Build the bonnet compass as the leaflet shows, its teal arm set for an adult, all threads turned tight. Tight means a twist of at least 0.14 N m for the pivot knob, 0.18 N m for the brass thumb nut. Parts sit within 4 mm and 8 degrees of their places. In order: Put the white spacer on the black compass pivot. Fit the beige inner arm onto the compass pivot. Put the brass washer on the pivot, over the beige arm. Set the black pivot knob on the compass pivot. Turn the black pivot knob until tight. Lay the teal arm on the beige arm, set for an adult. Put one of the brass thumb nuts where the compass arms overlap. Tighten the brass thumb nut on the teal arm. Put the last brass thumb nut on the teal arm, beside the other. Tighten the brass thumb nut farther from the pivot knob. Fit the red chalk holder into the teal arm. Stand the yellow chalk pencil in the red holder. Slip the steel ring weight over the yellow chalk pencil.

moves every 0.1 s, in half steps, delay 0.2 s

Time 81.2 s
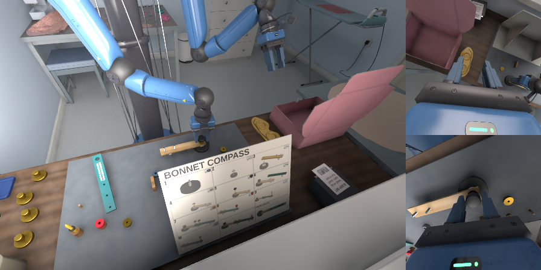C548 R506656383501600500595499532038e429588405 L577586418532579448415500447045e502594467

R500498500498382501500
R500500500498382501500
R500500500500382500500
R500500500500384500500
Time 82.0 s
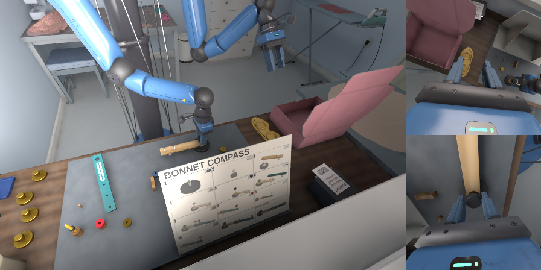C548 R506656384500600500449500586038e429588405 L577586418532579448415500447045e502594467

R498498501500384500500
R498498501500384500500
R500500500500382500500
R500500500499382498500
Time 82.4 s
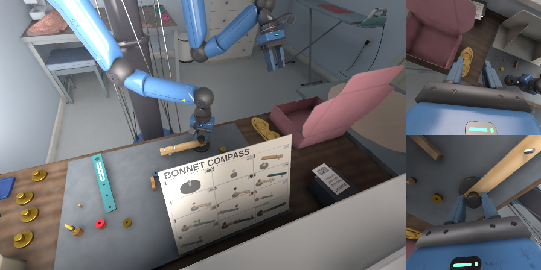C548 R506656384500600500400500503038e429588405 L577586418532579448415500447045e502594467

R500500500499384498500
R500500500498392501489
R500500500500432500500
R500500500500476500500
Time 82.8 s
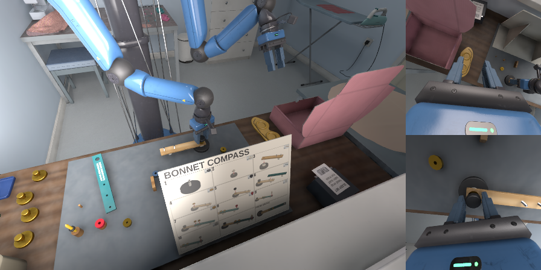C548 R506656384501600500435500424038e429588405 L577586418532579448415500447045e502594467

hold
hold
R499500498500500500492
hold
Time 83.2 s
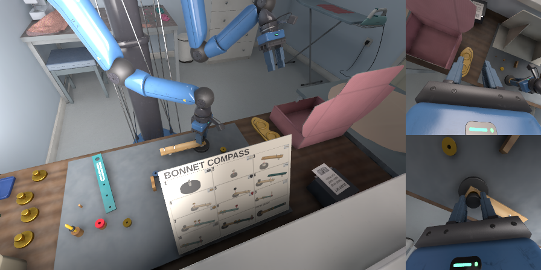C548 R506656384500600500452500413032e429588405 L577586418532579448415500447045e502594467

hold
R500502500500550500500
R500504500500600500500
R500504500500616500500
R500504500500618500500
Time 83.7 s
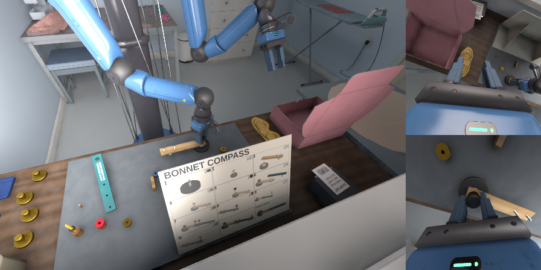C548 R506656384500600500431500428032e429588405 L577586418532579448415500447045e502594467

R500504500500620500500
R500504500500618500500
R500504500502618499500
R500504500502620499500
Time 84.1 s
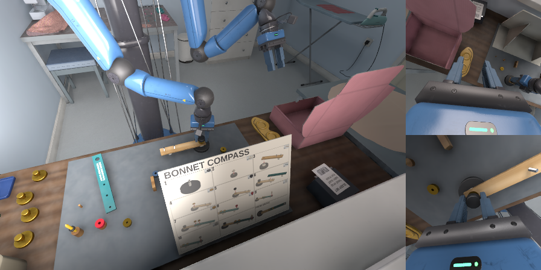C548 R506656384500600500400500508032e429588405 L577586418532579448415500447045e502594467

R500504500500620500500
R500504500500618500500
R500504500500618500500
R500504500500618500500
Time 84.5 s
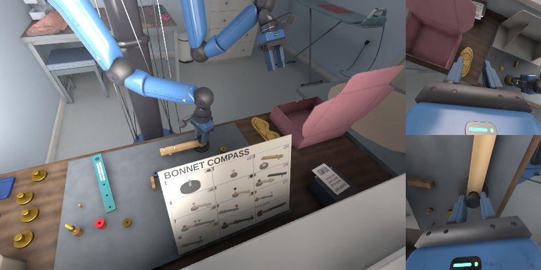C548 R505656384500600500444500583032e429588405 L577586418532579448415500447045e502594467

R500504500500618500500
R502504499502618499500
R502504499502620499500
R502504499500620500500
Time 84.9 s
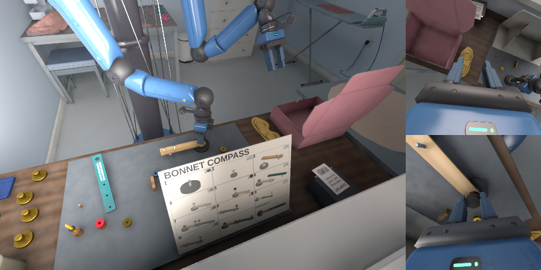C548 R505656384500600500530500596032e429588405 L577586418532579448415500447045e502594467

R502504499500618500500
R502504499502618499500
R500504497502618499500
R500504497500620500500
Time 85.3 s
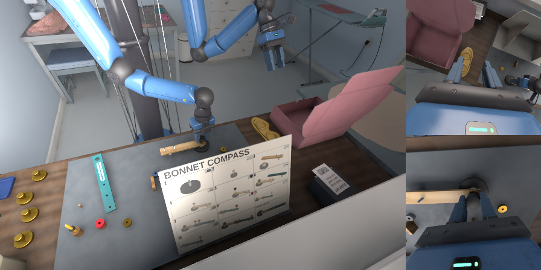C548 R506656384500600500593500537032e429588405 L577586418532579448415500447045e502594467

R500504497500620500500
R499504498500618500500
R499504498500618500500
R499504498500618500500
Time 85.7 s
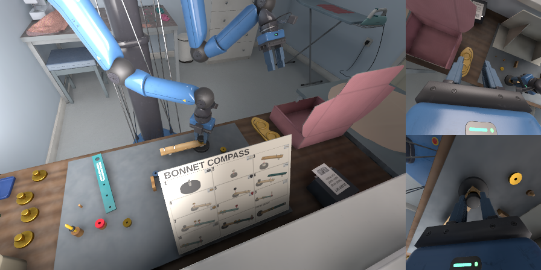C548 R506656384500600500581500441032e429588405 L577586418532579448415500447045e502594467

R499504498500620500500
R499504498500612500500
R499504498500568500500
R499504498500524500500
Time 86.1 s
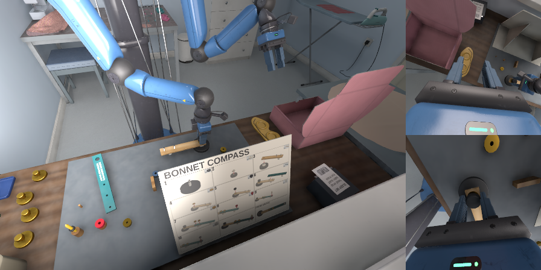C548 R506656384501600500516500401032e429588405 L577586418532579448415500447045e502594467

hold
hold
R499504498500500500510
R499502498500492500506
R499500498500454500500
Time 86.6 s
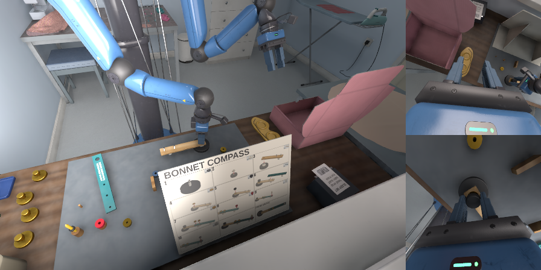C548 R506656384501600500496500400032e429588405 L577586418532579448415500447045e502594467

R500498500500412500500
R500498500499394498500
R500500500499390498500
R498500501498390501500
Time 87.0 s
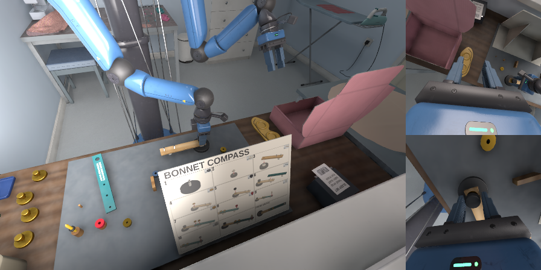C548 R506657383500600501530500405038e429588405 L577586418532579448415500447045e502594467

R498500501498390501500
R500500500500390500500
R500500500500390500500
R500498500500390500500
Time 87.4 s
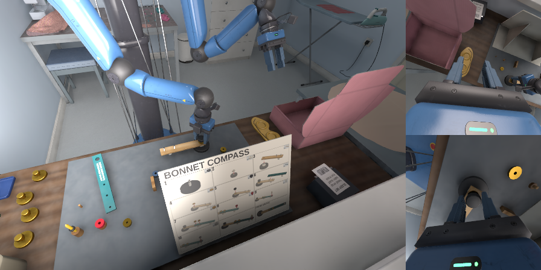C548 R505657384500600500591500459038e429588405 L577586418532579448415500447045e502594467

R500498500500390500500
R500500500500390500500
R500500500500390500500
R500500500500390500500
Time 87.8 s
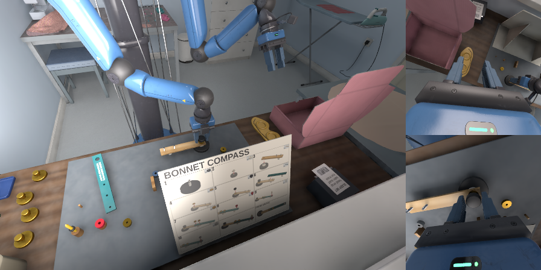C548 R506656384500600500587500550038e429588405 L577586418532579448415500447045e502594467

R500500500500390500500
R500500500500390500500
R500500500500398500489
R500500500499436498500
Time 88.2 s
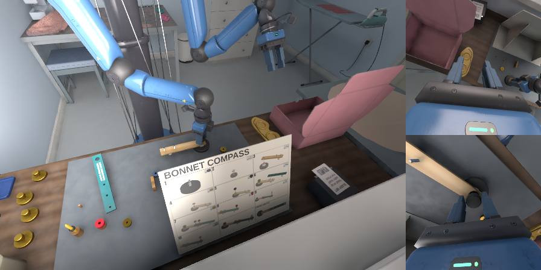C548 R506657384500600500531500595038e429588405 L577586418532579448415500447045e502594467

hold
R498500501
hold
hold
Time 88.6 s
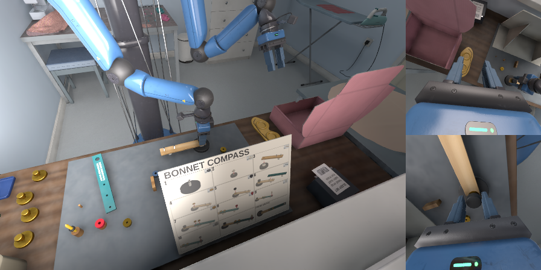C548 R506657383501600500482500598038e429588405 L577586418532579448415500447045e502594467

hold
R500500500500500500492
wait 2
R500502500501548502500
R499504498501596502500
R499504498500614500500
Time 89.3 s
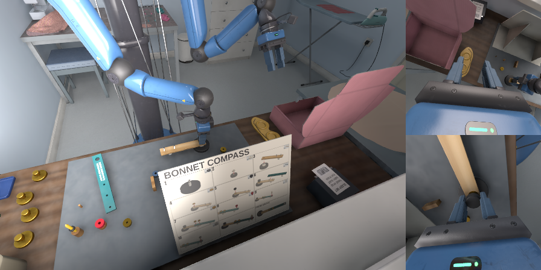C548 R506657384501600500487500599032e429588405 L577586418532579448415500447045e502594467

R500504500500616500500
R500506500501616502500
R500506500502614499500
R500508500502614499500
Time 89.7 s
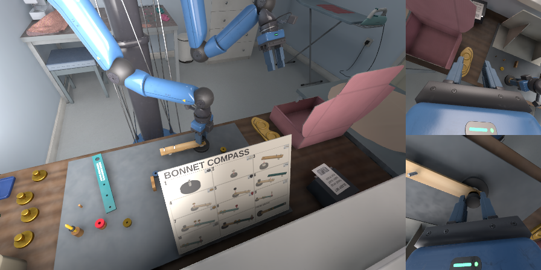C548 R506657384500600500566500575032e429588405 L577586418532579448415500447045e502594467

R500510500500616500500
R500510500500616500500
R500510500502612499500
R500510500502596499500
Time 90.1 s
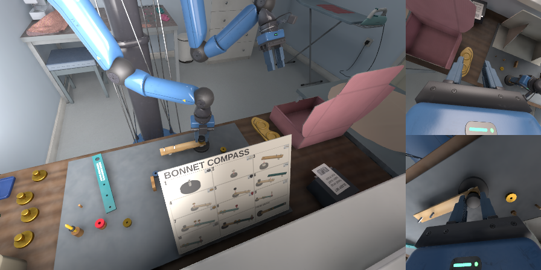C548 R506657384500600499600500498032e429588405 L577586418532579448415500447045e502594467

R500510500500578500500
R500510500500572500500
R500510500502570499500
R500510500502570499500
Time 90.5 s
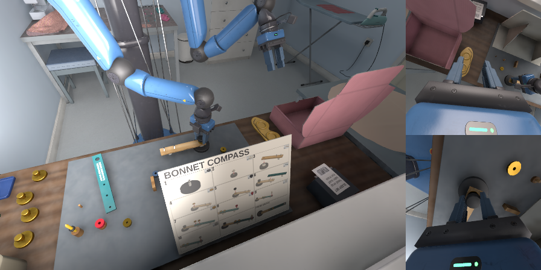C548 R506657384500600500576500435032e429588405 L577586418532579448415500447045e502594467

R500512500500568500500
R499512498500558500500
R499510498500546500500
R499508498500528500500
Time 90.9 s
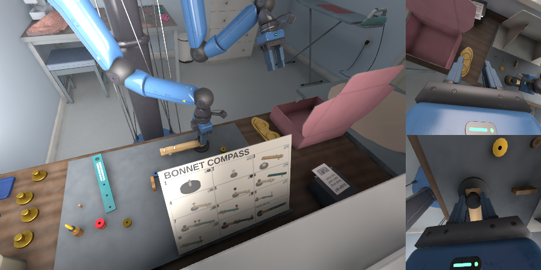C548 R506657384501600500537500407033e429588405 L577586418532579448415500447045e502594467

R500508500
hold
hold
R500500500500500500500
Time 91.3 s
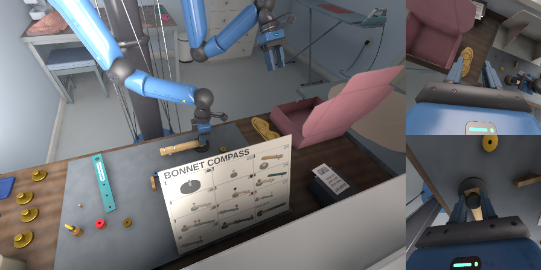C548 R506657384501600500522500403032e429588405 L577586418532579448415500447045e502594467

hold
hold
hold
hold
hold
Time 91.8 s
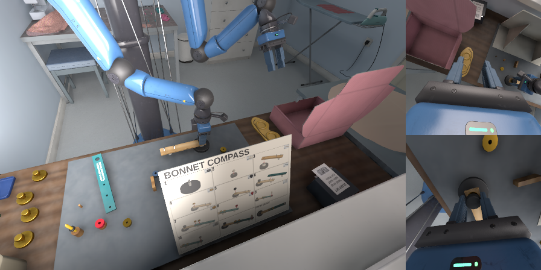C548 R506657384501600500522500403032e429588405 L577586418532579448415500447045e502594467

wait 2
R500504500500498500511
R499506498
R499502498
R500496500
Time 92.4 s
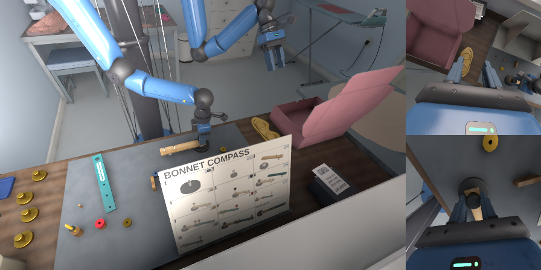C548 R506657384501600500523500403032e429588405 L577586418532579448415500447045e502594467

R500492500
R500494500
R500484500
R498470501
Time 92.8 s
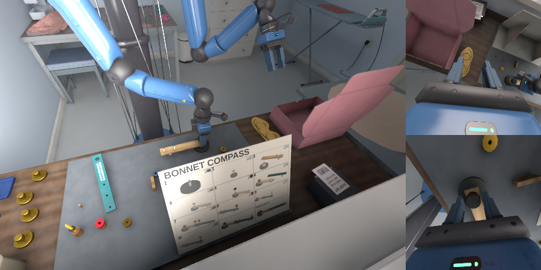C548 R506657384501600500523500403043e429588405 L577586418532579448415500447045e502594467

R495464497
R485466492
R462474474500504500500
R438484458499510498500
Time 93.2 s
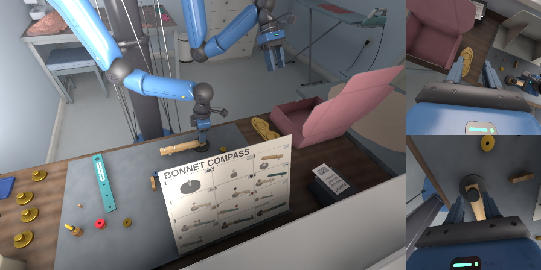C548 R505650383501600500523500403043e428589405 L577586418532579448415500447045e502594467

R422494449496522498500
R415500444493532495508
R415504444492538494500
R418504444492540494500
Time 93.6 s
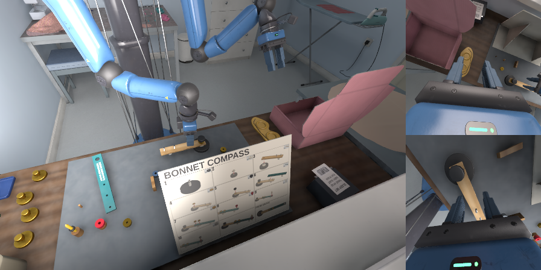C548 R491648374502600498511498401043e418592406 L577586418532579448415500447045e502594467

R421504444492542494500
R422504446491542492500
R419504445492542491500
R419502445492542491500
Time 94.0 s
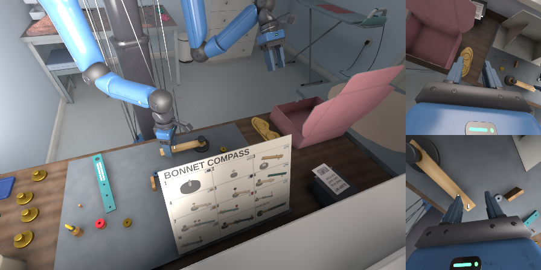C548 R473648361506599491480492402051e404595410 L577586418532579448415500447045e502594467

R421502444492542488500
R421502444492542488500
R421504444492542488500
R421504444494542487500
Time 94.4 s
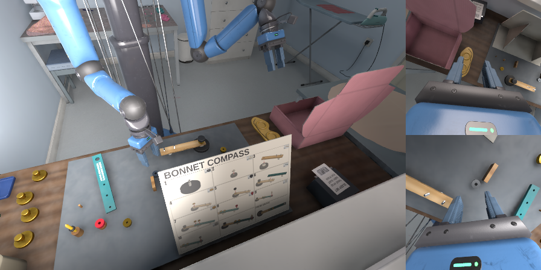C548 R455649349511598483449491415051e394595416 L577586418532579448415500447045e502594467

R419502445495540485500
R421502444495540485500
R418508444497536487500
R419512445497528490500
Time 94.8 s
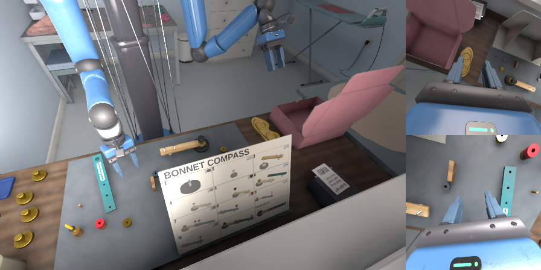C548 R437650336515596476424495435051e392595422 L577586418532579448415500447045e502594467

R433522452498518494500
R448532463499510496500
R471532478499504498500
R488524492
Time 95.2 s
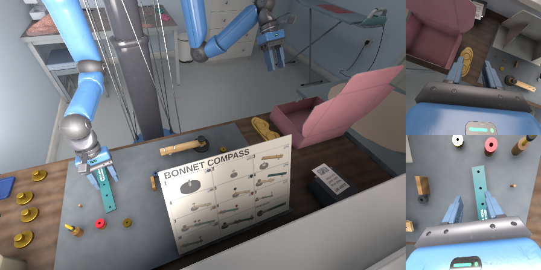C548 R421654326517594471413501451051e394595421 L577586418532579448415500447045e502594467

R497512500
R500504500
hold
hold
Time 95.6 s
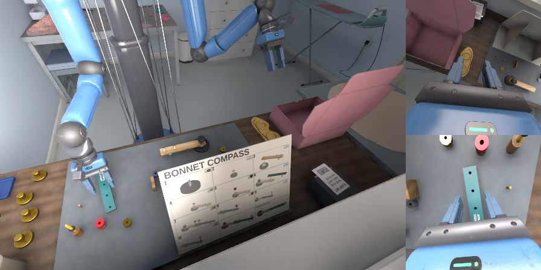C548 R418658324517594470413501452051e395595420 L577586418532579448415500447045e502594467

hold
R500512500
R500524500501502502500
R502524499
R502520499
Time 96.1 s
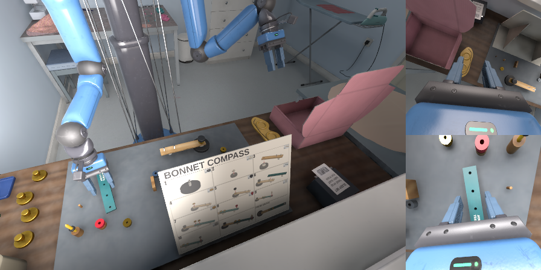C548 R418659324517594470413500452051e395595419 L577586418532579448415500447045e502594467

R500512500
hold
hold
R500498500500500500474
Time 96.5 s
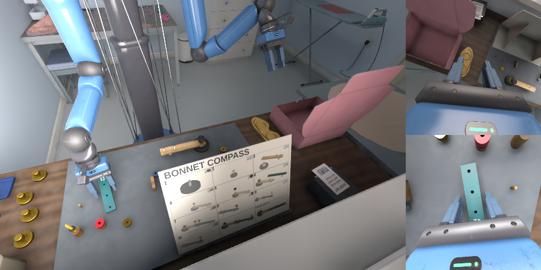C548 R418664323516594471412500452051e395595418 L577586418532579448415500447045e502594467

hold
hold
R500500500
hold
hold
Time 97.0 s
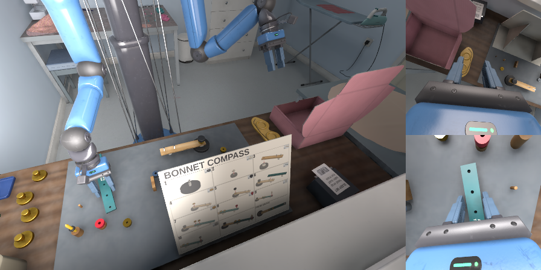C548 R418663323516594471412500452034e395595418 L577586418532579448415500447045e502594467

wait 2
R501488502500500500490
R504476505500498500500
R519472516497492500500
R536472527497482500500
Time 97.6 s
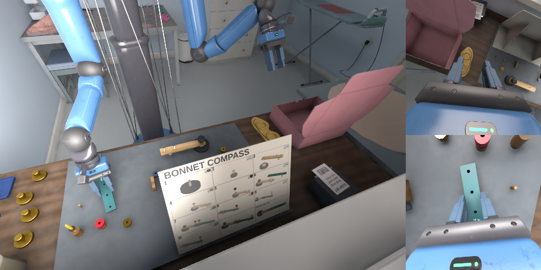C548 R418663323516594471412500452033e395595418 L577586418532579448415500447045e502594467

R548476538497464497500
R556480541495446494500
R558484543495436494500
R556486544496434493500
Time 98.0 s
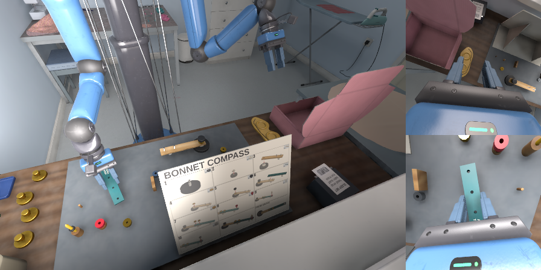C548 R425657329521594472421500439033e394595423 L577586418532579448415500447045e502594467

R556488544498434491500
R555488545498434491500
R555488545498434491500
R553488547499434490500
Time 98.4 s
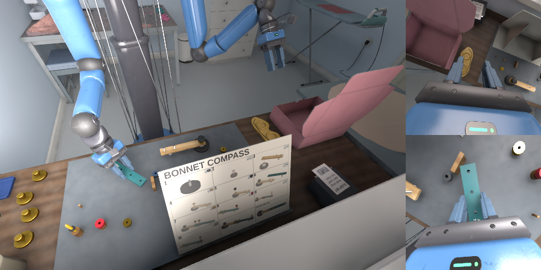C548 R438654339537591483459500409033e393594425 L577586418532579448415500447045e502594467

R553488547501436492500
R552490545502440493500
R549494545503454495500
R544498539502470496500
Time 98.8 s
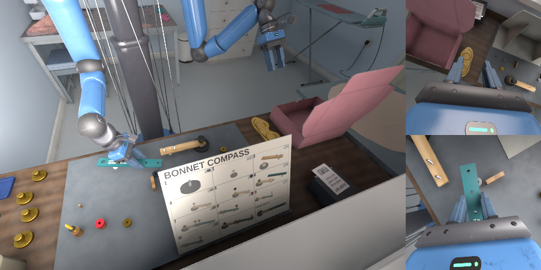C548 R450651349547588503508500400033e393595421 L577586418532579448415500447045e502594467

R532504528500484497500
R519508516
R508504506
hold
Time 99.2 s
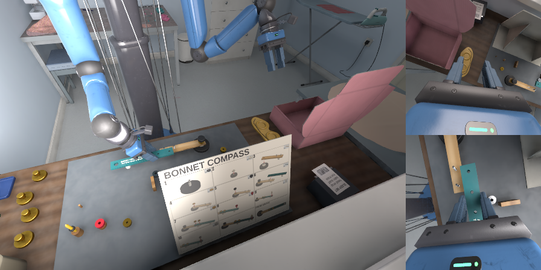C548 R459651357546587517533500406033e394595418 L577586418532579448415500447045e502594467

hold
hold
R500500500
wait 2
R502500511
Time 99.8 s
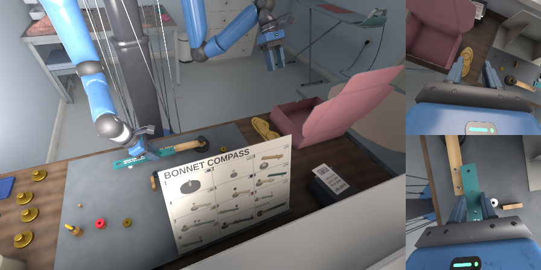C548 R460652358547587517533500406033e394595418 L577586418532579448415500447045e502594467

R502500524
R506500537
R508502543
R506504534
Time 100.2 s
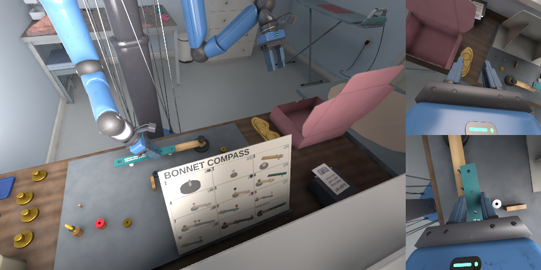C548 R461652362547587517533500406033e393595420 L577586418532579448415500447045e502594467

R501506520
R501504507
hold
hold
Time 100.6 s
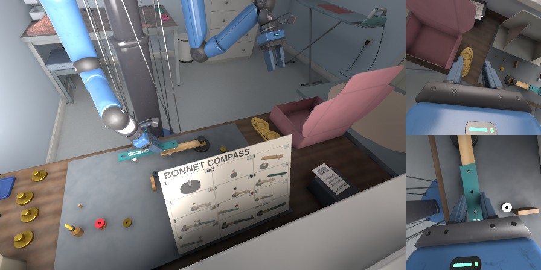C548 R462653368547587516533500406033e389594424 L577586418532579448415500447045e502594467

R500500500
hold
R498502501
R498506501
R500506500
